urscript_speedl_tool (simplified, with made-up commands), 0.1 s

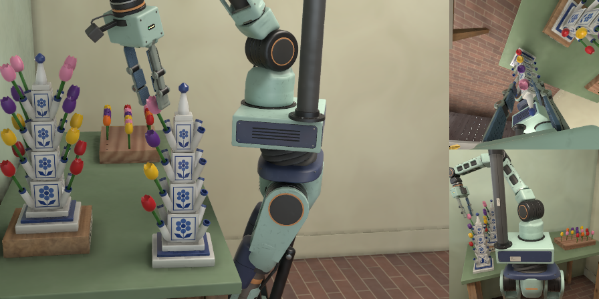R -139 254 1197, 20 95 25, -78 0 63, 42. Base. Camera 643, 1 29 96, 100 -3 0

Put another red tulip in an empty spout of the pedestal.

speedl(in_tool([-0.005, 0.033, -0.135, 0.00, 0.00, 0.00]), a=5)
rq_move(178)
set_base([0.000, 0.000, 0.00])
